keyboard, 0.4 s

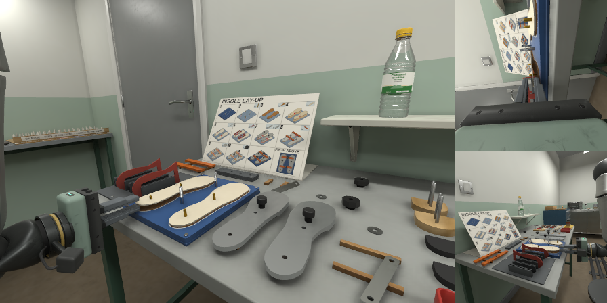R -212 202 414, 56 6 83, -3 100 -5, 11. Base. Camera 222, -1 22 98, 100 3 0

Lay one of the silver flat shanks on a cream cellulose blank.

> d8 r58 s15 e2 j4
